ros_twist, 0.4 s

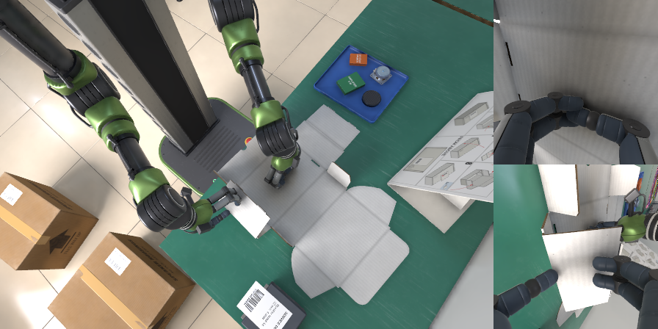R 446 -193 89, 30 69 -65, 5 67 74, 39, tips 0 -29 128, 12 28 130, -12 27 130. L 486 -48 0, 14 -43 -89, 8 90 -42, 0, tips 0 -1 123, 12 -1 124, -12 0 127. Base. Camera 627 -229 846, -29 18 -94, 76 64 -11

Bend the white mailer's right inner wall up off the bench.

right_twist: {linear: {x: -0.005, y: -0.062, z: -0.065}, angular: {x: -0.46, y: 0.03, z: -0.01}}
right_gripper: {position: 0.042}
right_thumb: {thumb_x: 0.000, thumb_y: 0.000, thumb_z: 0.000}
right_index: {index_x: 0.000, index_y: 0.003, index_z: 0.001}
right_middle: {middle_x: 0.000, middle_y: 0.004, middle_z: 0.000}
left_twist: {linear: {x: 0.000, y: 0.001, z: 0.000}, angular: {x: 0.00, y: 0.00, z: 0.00}}
left_gripper: {position: 0.000}
left_thumb: {thumb_x: 0.000, thumb_y: 0.018, thumb_z: 0.015}
left_index: {index_x: 0.000, index_y: -0.015, index_z: 0.011}
left_middle: {middle_x: 0.000, middle_y: -0.014, middle_z: 0.011}
cmd_vel: {linear: {x: 0.000, y: 0.000}, angular: {z: 0.000}}
